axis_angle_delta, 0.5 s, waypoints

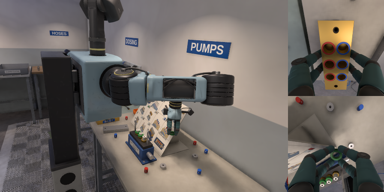R 385 -120 959, 0 0 -100, -56 -83 0, 6, tips 19 -11 130, 19 12 130, -19 12 130, -19 -12 130. L 221 408 839, -1 0 -100, 1 -100 0, 49, tips 19 32 130, 19 -33 131, -19 -33 131, -19 33 131. Base. Camera -144 -723 1410, 48 82 -32, 87 -49 5

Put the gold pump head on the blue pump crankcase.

right position: -1.6 2.8 -0.1; rotation: 0.00 0.01 1.00 24.0; gripper: 0.4; thumb: 0.0 0.0 0.0; index: 0.0 -0.2 -0.1; middle: 0.0 -0.1 0.0; ring: 0.0 0.1 0.0
left position: 0.0 0.0 2.8; rotation: -0.81 -0.57 0.17 0.2; gripper: 3.4; thumb: -0.1 -2.8 -0.9; index: 0.0 4.3 -1.9; middle: 0.0 4.3 -1.9; ring: 0.0 -4.2 -1.8
base: 0.0 0.0 0.0
